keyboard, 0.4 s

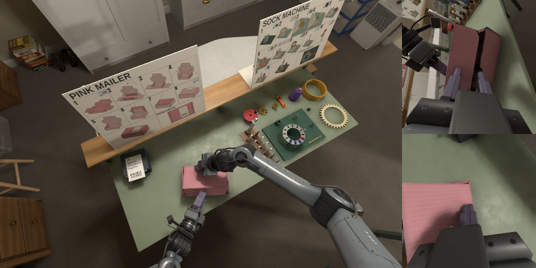R -14 848 175, -51 86 6, -2 -8 100, 0. L 6 843 43, 39 45 80, 2 87 -50, 36. Base. Head 0 68. Camera 944, 0 93 37, 100 0 0

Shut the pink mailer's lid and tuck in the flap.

R> f4 s2 L> f10 s4 k7
